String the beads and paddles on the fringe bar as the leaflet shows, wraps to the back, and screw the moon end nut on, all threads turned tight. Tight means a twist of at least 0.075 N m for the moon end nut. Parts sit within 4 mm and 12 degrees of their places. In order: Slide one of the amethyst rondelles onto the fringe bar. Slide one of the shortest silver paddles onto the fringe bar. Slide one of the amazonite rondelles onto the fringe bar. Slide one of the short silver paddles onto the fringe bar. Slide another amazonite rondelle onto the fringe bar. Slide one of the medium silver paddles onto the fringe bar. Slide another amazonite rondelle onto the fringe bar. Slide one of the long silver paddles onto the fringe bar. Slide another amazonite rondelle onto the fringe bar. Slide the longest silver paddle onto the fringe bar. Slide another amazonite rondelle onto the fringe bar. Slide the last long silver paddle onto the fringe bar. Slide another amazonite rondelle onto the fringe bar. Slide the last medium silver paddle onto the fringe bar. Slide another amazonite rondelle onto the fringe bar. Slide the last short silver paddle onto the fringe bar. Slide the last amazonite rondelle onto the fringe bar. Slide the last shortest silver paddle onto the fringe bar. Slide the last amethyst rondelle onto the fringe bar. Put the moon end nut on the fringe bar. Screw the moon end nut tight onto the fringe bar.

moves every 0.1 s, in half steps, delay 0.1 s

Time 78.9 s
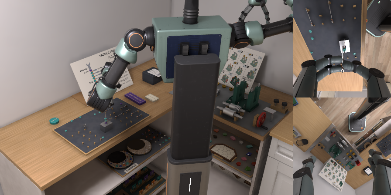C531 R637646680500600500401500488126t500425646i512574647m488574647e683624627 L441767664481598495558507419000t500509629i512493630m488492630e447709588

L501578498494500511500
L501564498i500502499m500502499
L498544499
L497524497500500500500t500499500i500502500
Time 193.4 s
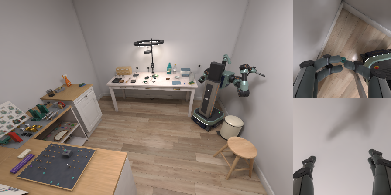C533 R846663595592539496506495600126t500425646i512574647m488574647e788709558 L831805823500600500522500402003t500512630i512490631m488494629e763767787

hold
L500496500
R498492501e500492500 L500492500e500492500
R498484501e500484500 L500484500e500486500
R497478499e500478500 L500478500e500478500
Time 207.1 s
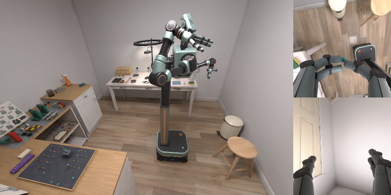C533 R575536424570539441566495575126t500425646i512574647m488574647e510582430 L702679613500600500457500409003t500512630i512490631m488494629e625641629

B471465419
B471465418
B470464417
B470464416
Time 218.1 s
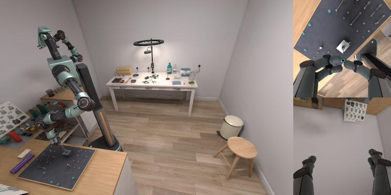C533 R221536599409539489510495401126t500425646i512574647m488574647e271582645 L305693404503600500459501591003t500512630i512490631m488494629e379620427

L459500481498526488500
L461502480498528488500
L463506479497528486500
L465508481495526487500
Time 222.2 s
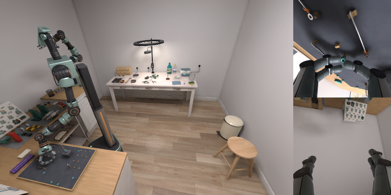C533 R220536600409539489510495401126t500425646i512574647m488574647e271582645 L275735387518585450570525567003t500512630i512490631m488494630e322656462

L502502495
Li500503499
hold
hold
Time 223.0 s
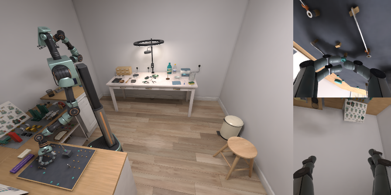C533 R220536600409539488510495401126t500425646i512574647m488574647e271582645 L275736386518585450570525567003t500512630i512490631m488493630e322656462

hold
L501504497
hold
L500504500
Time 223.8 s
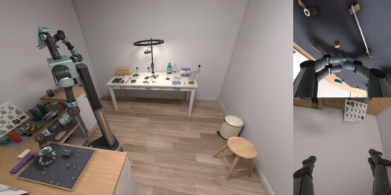C533 R220536600409539489510495401126t500425646i512574647m488574647e271582645 L275737386518585450570525567002t500511629i512490631m488493630e322656461

Lt500501500i500499500m500499500
Lt500503500i500498500m500497500
Lt500504500i500496500m500496500
Lt500505500i500495500m500495500
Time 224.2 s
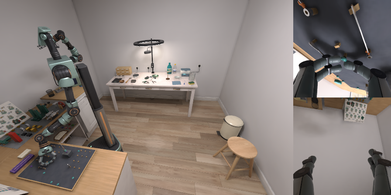C533 R220536600409539488510495401126t500425646i512574647m488574647e271582645 L275737386518585450570525567004t500512629i512489631m488492630e322656461

Lt500506500i500494500m500492500
Lt500504500i500496500
Lt500502500
hold
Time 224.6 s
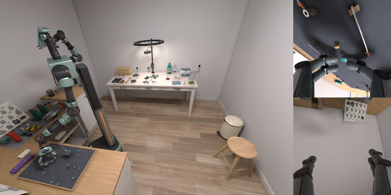C533 R220536599409539489510495401126t500425646i512574647m488574647e271582645 L275737386518585450570525567018t500518629i512483631m488484630e322656461

hold
L500502500503498497500
L499504504504496492500
L498504505505496490500
L498504507504496488500
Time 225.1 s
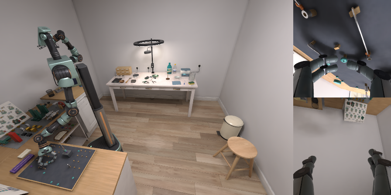C533 R220536599409539489510495401126t500425646i512574647m488574647e271582645 L275737386520585451569523568019t500519629i512483631m488483630e320656460

L499502503504498492500
L501502504502498495500
hold
hold
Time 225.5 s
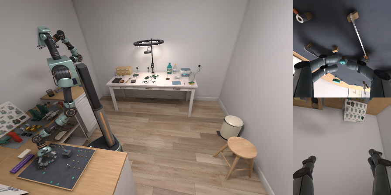C533 R220536599409539489510495401126t500425646i512574647m488574647e271582645 L275738387527585454569516570019t500519629i512483631m488483630e316655459

hold
hold
hold
L502500499
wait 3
Lt500494500i500504500m500504500
Li500505500m500505500
Lt500494500i500505500
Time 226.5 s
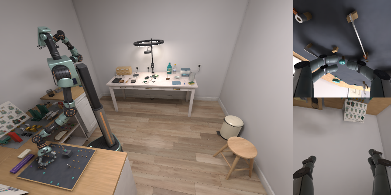C533 R220536599409539489510495401126t500425646i512574647m488574647e271582645 L275738387527585454569516570017t500517629i512483631m488484630e315655459

Li500505500m500505500
Lt500502500i500501500m500505500
Lm500505500
L501500497i500500499m500505500
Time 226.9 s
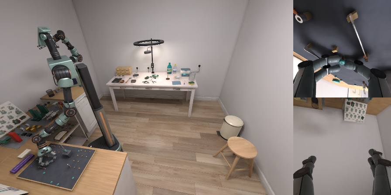C533 R220536599409539489510495401126t500425646i512574647m488574647e271582645 L275738387527585454569516570008t500513630i512487631m488490630e316655459

Lt500499500i500501499m500502500
Lt500498499i500502499m500500499
Lt500497499i500503499
hold
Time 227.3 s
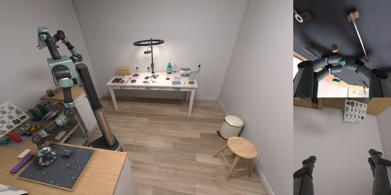C533 R220536599409539489510495401126t500425646i512574647m488574647e271582645 L275738387527585454569516570007t500515629i512487631m488494630e315655459

hold
L502496499
L502492499
L500492500
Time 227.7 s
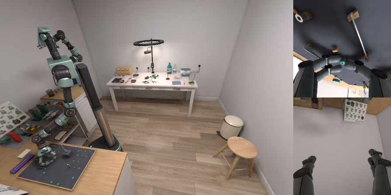C533 R220536599409539489510495401126t500425646i512574647m488574647e271582645 L275738387527585454569516570006t500514629i512488631m488493630e316655459

L500492500
L501494497
L505496496
L504500494
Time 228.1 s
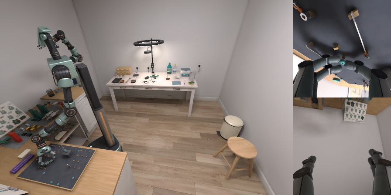C533 R220536599409539489510495401126t500425646i512574647m488574647e271582645 L275736387527585454569516570006t500513629i512488631m488493630e316655459

L504500494
hold
hold
hold
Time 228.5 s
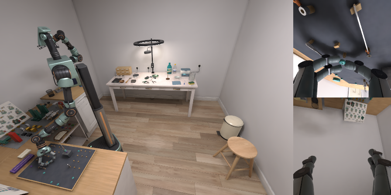C533 R220536599409539489510495401126t500425646i512574647m488574647e271582645 L276736386527585454569516570006t500513629i512488631m488493630e317655459

L500502500
L500504500
L500504500
hold
L501502497
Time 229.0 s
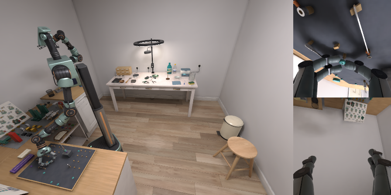C533 R220536599409539489510495401126t500425646i512574647m488574647e271582645 L276737386527585454569516570006t500513629i512488631m488493630e316655458

L501502497
L502502499
L501502502
L501504502
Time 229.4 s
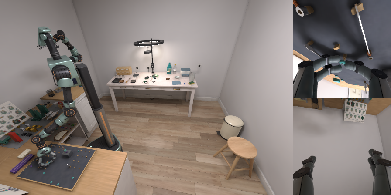C533 R220536599409539489510495401126t500425646i512574647m488574647e271582645 L275738386527585454569516570006t500513629i512488631m488493630e316655458

hold
hold
Lm500501500
Lt500497501i500502501m500502501
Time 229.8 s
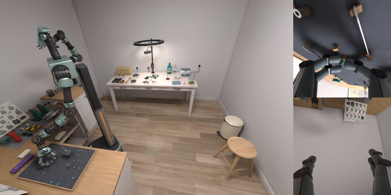C533 R220536599409539489510495401126t500425646i512574647m488574647e271582645 L275738386527585454569516570004t500512629i512490630m488493630e316655458

Lt500496501i500504501m500503501
Lt500496501i500504501
Lt500495500i500505500
L502500499t500500499i500501499
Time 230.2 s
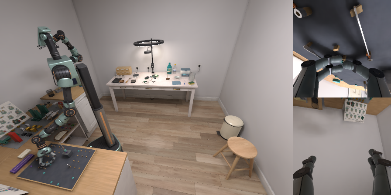C533 R220536599409539489510495401126t500425646i512574647m488574647e271582645 L275738386527585454569516570000t500509630i512493631m488495630e316655458

L502498499t500500498i500501498m500501499
L502488499t500501499
L503478501501498502500t500499500i500502499m500502499
L503482501503490501500t500501500i500499500m500498500
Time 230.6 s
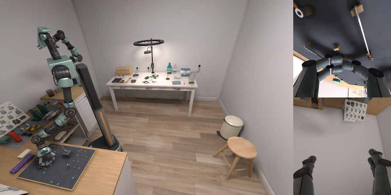C533 R220536599409539489510495401126t500425646i512574647m488574647e271582645 L275737386527585454569516570000t500508628i512494630m488496630e316655458

L501490497505482502500t500506501i500493501m500491501
L501494496506474504500t500510501i500489501m500487501
L503498497506470504500
L501500497506470504500i500494500
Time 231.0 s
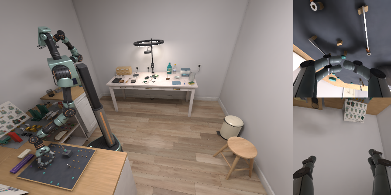C533 R220536600409539488510495401126t500425646i512574647m488574647e271582645 L276735386529586459562516577003t500511629i512491630m488492630e315654456

L501500497506470506500t500502500
L503498497506468506500
L503498497505468507500
L501498497505470507500
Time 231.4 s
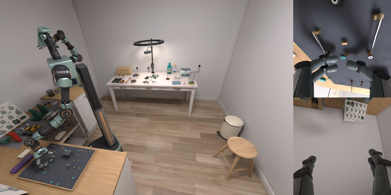C533 R220536599409539489510495401126t500425646i512574647m488574647e271582645 L276735386534589469543514589017t500518629i512483630m488484631e311652451

L502498499505470507500
L502498499505468507500
L502498499505470507500
L504500499503470508500
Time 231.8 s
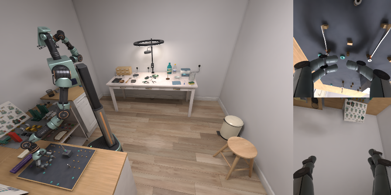C533 R220536599409539489510495401126t500425646i512574647m488574647e271582645 L276735386536592482518512598018t500518629i512483630m488483631e310650446

L501500497503470508500
L502500499503468508500
L501498497503468508500
L504498499501468508500
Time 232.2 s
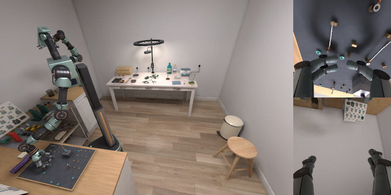C533 R220536599409539489510495401126t500425646i512574647m488574647e271582645 L276735386534594491496511599018t500518629i512483630m488483631e309648441

L502498499501470508500
L503498501501470508500
L502498499501470508500
L502498499499468509500
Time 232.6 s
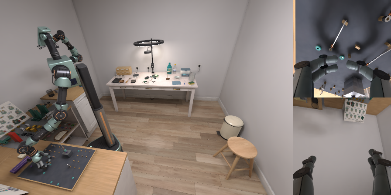C533 R220536599409539489510495401126t500425646i512574647m488574647e271582645 L276735386530596499473509596018t500518629i512483630m488483631e310647438

L502500499499470509500
L502500499499470509500
L502498499499468509500
L502498499498468507500
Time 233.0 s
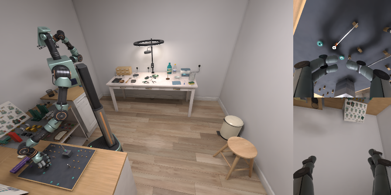C533 R220536599409539489510495401126t500425646i512574647m488574647e271582645 L276735386524597504454507589018t500518629i512483630m488483631e312647437

L502500499498468507500
L502500499496470508500
L500498500496470508500
L500498500496470508500
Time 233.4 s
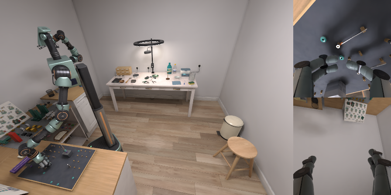C533 R220536599409539489510495401126t500425646i512574647m488574647e271582645 L276735386516598508433505574018t500518629i512483630m488483631e316647436

L502498499496470508500
L502498499494470506500
L500500500494468506500
L500500500496468506500
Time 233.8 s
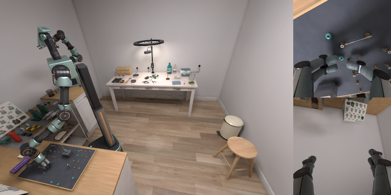C533 R220536599409539489510495401126t500425646i512574647m488574647e271582645 L276735385510599507418504557018t500518629i512483630m488483631e320648437

L499498498496470506500
L500498500493470505500
L502500499493468505500
L502500499493468505500
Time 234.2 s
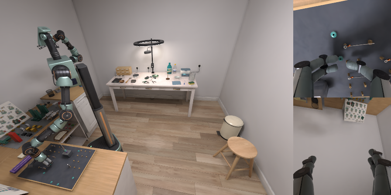C533 R220536599409539489510495401126t500425646i512574647m488574647e271582645 L276735385505600506408502540018t500518629i512483630m488483631e323649438

L499500498493470505500
L497498499495478504500
L500498500497484503500
L502498499498490501500
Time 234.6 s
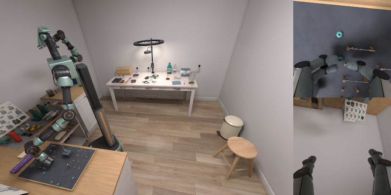C533 R220536599409539489510495401126t500425646i512574647m488574647e271582645 L275735385501600501402500518018t500518629i512483630m488483631e326650439

hold
L500500500
hold
hold
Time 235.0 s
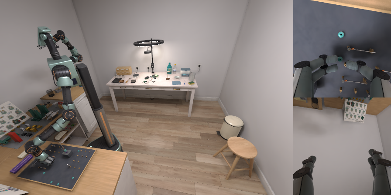C533 R220536599409539489510495401126t500425646i512574647m488574647e271582645 L275735385500600500401500513018t500518629i512483630m488483631e326650440

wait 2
L503498501500508500500
L503498501500516500500
L504500501500528500500
L504500501500534500500
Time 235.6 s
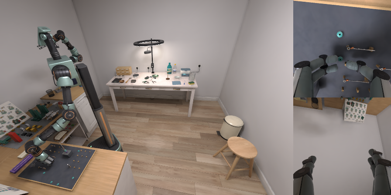C533 R220536599409539489510495401126t500425646i512574647m488574647e271582645 L276735385500600500402500520018t500518629i512483630m488483631e327650440

L505500502500538500500
L505498502501540502500
L505498502501540502500
L504500501498538501500
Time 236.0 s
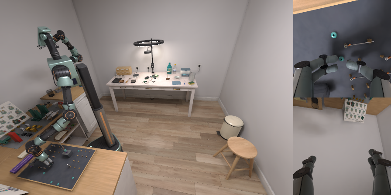C533 R220536599409539489510495401126t500425646i512574647m488574647e271582645 L276735385500600501411499546018t500518629i512483630m488483631e328650440

L504500501498538501500
L504500501500540500500
L504498501500540500500
L504498501500538500500
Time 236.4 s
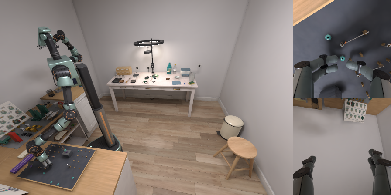C533 R220536599409539489510495401126t500425646i512574647m488574647e271582645 L277735385500600500428500570018t500518629i512483630m488483631e329650440

L504500501500538500500
L504500501500538500500
L504500501500538500500
L504498501500538500500
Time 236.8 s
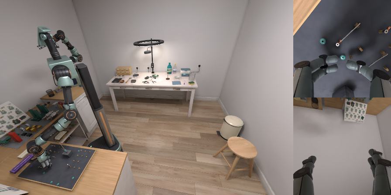C533 R220536599409539489510495401126t500425646i512574647m488574647e271582645 L278735385500600500450500587018t500518629i512483630m488483631e329651440

L504498499500536500500
L502500499500532500500
L502506499500524500500
L503512501500516500500
